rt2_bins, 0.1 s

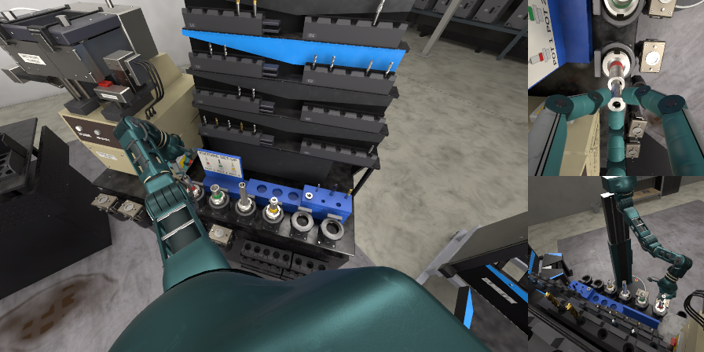R 668 -47 267, 0 0 -100, -22 97 0, 16, tips 0 -15 152, 14 8 152, -15 8 152. Base. Head -35 52. Camera 92 -43 835, 50 -35 -79, -57 -82 0

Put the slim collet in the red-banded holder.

0 128 128 126 128 128 128 253 128 128 128 128 128 128 128 128 128 128 128 128 128 128
